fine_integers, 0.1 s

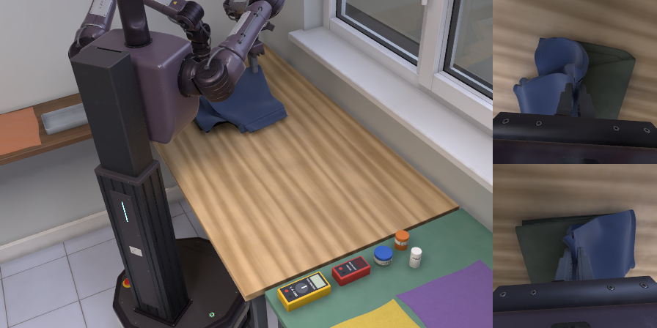R 565 -86 153, 4 -3 -100, -53 -85 1, 8. L 392 22 152, 0 0 -100, 53 85 0, 7. Base. Camera -1068 -974 1136, 68 40 -61, 45 -89 -8
56499,-8640,15278,30000,-8587,760,756,39239,2199,15234,-8655,-30183,48,726,0,0,0

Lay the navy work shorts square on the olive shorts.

57704,-6729,13192,30037,-8627,1026,485,40534,4231,13209,-8625,-30209,12,404,-10,5,-1
